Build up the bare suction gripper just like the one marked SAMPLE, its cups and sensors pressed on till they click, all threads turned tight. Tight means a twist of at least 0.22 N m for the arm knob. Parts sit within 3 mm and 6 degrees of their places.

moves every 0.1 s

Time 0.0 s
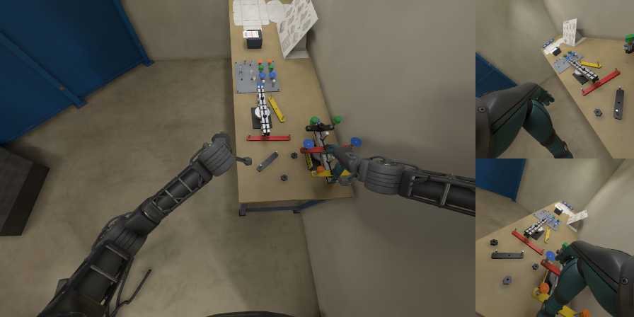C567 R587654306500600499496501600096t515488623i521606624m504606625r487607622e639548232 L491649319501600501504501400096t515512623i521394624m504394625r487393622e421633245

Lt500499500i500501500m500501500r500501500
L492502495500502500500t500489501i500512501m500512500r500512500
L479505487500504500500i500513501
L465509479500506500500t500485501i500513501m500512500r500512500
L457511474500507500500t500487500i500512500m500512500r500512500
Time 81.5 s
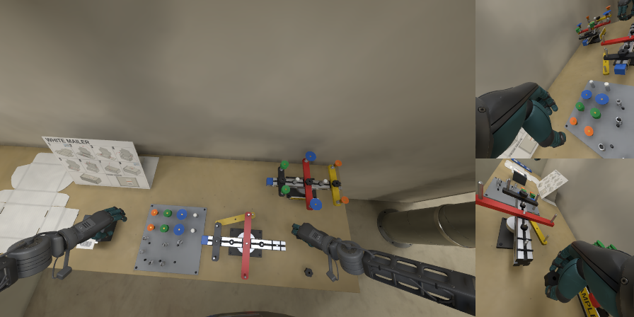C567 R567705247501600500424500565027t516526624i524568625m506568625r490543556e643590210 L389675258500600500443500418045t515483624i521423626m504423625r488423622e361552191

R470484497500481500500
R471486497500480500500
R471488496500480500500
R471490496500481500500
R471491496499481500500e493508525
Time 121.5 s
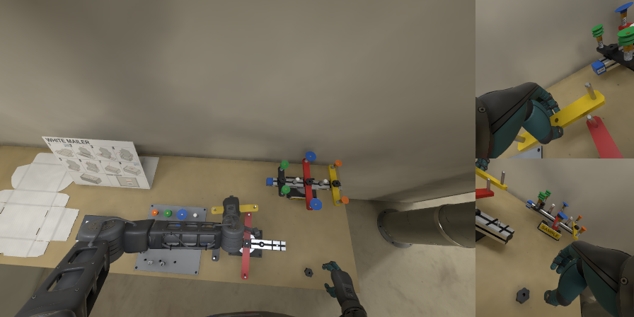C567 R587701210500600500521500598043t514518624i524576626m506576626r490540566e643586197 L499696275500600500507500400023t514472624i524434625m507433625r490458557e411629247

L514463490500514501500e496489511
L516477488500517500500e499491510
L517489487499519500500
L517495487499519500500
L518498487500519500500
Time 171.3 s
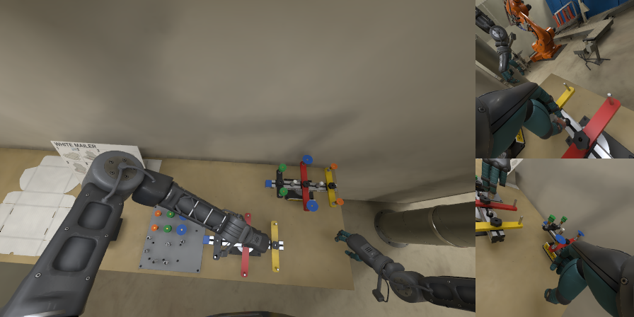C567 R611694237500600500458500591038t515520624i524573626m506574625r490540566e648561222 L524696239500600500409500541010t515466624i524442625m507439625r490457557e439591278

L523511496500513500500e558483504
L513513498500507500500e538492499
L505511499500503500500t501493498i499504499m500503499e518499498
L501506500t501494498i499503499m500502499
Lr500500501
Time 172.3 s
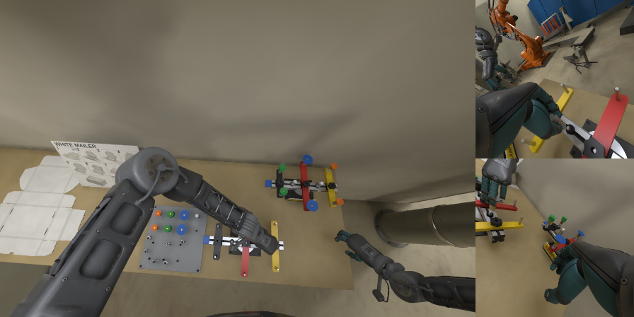C567 R611694237500600500458500591038t515520624i524573626m506574625r490540566e648561222 L531702238500600500415500553010t515466624i524442626m507438625r490457557e456587278

L495506498499500500500e495507499
L496508498
L498507499
L500506500e498506498
L500506500e497509497
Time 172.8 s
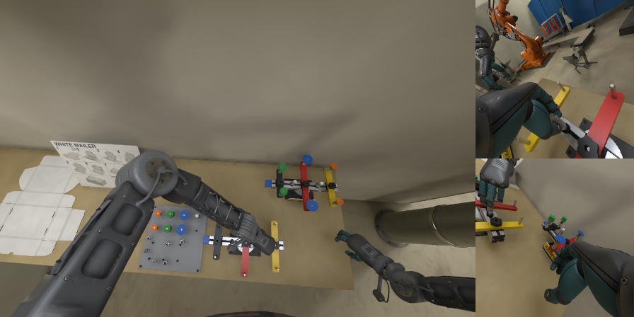C566 R611697242500600500458500591038t515520624i524573626m506574625r490540566e648563228 L529708243500600499415500553010t515466624i524442626m507439625r490457557e455593283

L500507500e497509497
L500507500t501496499i499503499r500501501
L500505500t500499500i500501500m500501500r500500501
Lt500501500i500499500m500499500r500499500
Lt500503500i500497500m500496500r500499499
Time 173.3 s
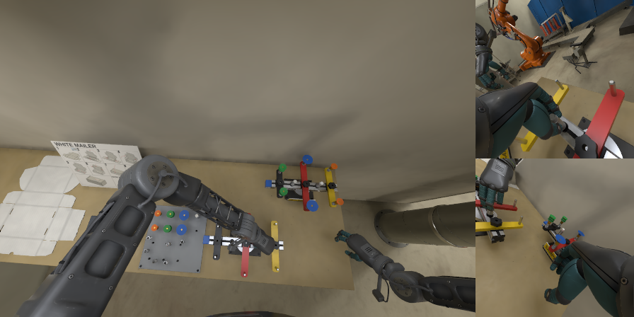C567 R611694237500600500458500591038t515520624i524573626m506574625r490540566e648561222 L529708237500600499415501553012t515467624i524441626m507438626r490457558e455594276

Lt500505500i500494500m500494500
Lt500506500i500492500m500494500r500502503
Lt500503500i500494500m500499500r500501505
Li500498500r500501505
Lr500501505
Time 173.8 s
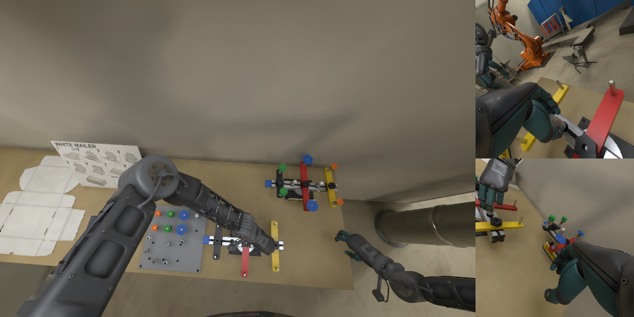C567 R611694237500600500458500591038t515520624i524573626m506574625r490540566e648561222 L529708237500600499415500553024t514472624i524434626m507433625r490458561e455594276

Lr500502504
Lr500501503
hold
hold
L500488500e484502501
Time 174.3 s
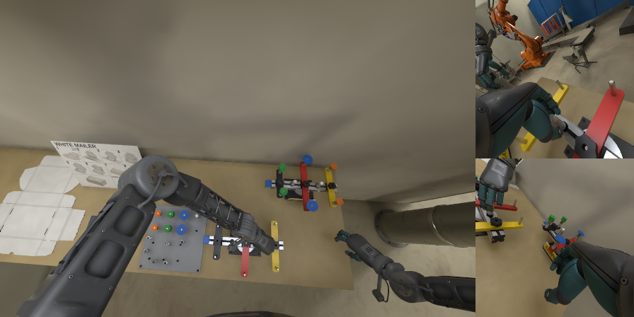C567 R611694237500600500458500591038t515520624i524573626m506574625r490540566e648561222 L529708237500600499415500553023t515472624i524434626m507434625r490460566e455594276

L501477499e472504501
L507479496e477510498
L515488492e491516494
L513499492e497517493
L504508497e497515493
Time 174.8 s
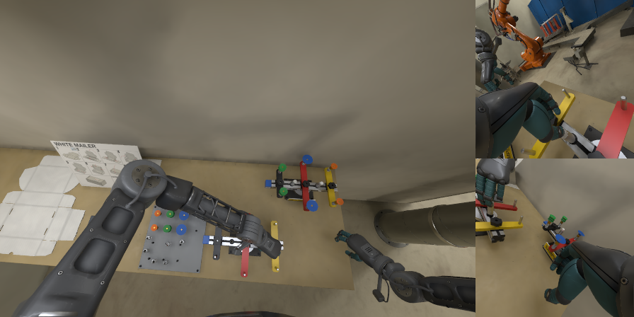C567 R611694237500600500458500591038t515520624i524573626m506574625r490540566e648560222 L534701235500600499415500553022t515472624i524434626m507434625r490460566e446599275

L499512499e496514493
L497513499e496513493
L497513499t499502501e497511495
Le499508496
hold
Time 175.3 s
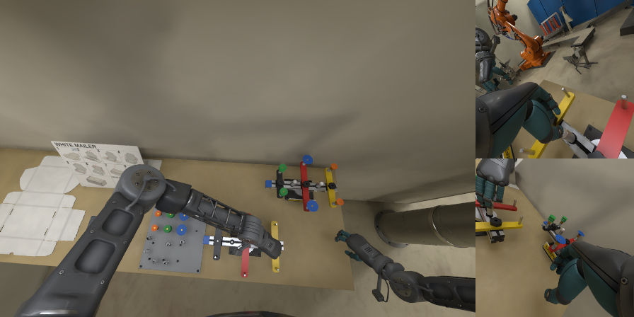C567 R611695237500600500458500591038t515520624i524573626m506574625r490540566e648561221 L534702235499600500415500553022t515472624i524434626m507434625r490460566e445603273

hold
L497501499t499504502i499497500m500498500e491506497
L496490500500498499500t499505502e480508496
L487483505499492498500t500506502m500498500e461512491
L476482511500486499500t500501500e447511486
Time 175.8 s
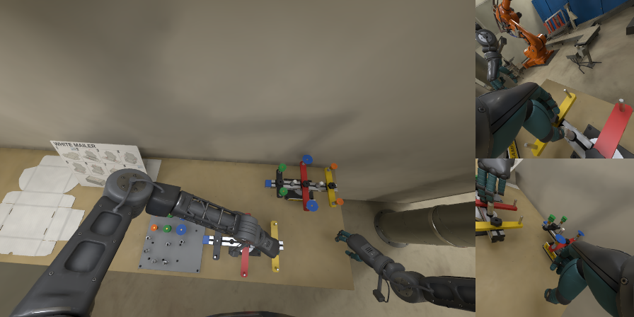C567 R611697242500600500458500591038t515520624i524573626m506574625r490540566e648563228 L530699242500600500411500546029t514476626i523431626m507432625r490460566e436608277

L468487514500482500500t501499499
L468491514500481500500
L467496514500481500500
L467500513500482500500
L467501513500482500500
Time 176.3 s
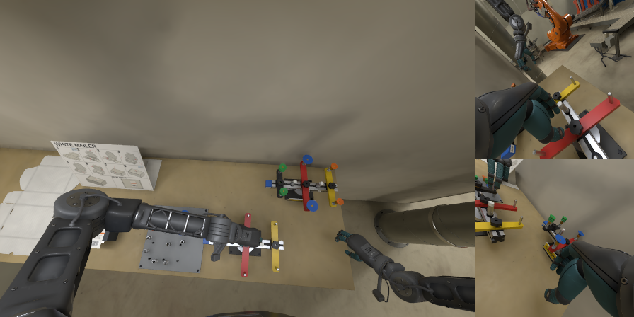C567 R611694237500600500458500591038t515520624i524573626m506574625r490540566e648561222 L515694243500600500401500517028t515475625i523431626m507432625r490460566e409610260

L468501514500481500500
L467502514500481500500
L467502513500481500500
L468501513501482500500
L468502513501482500500
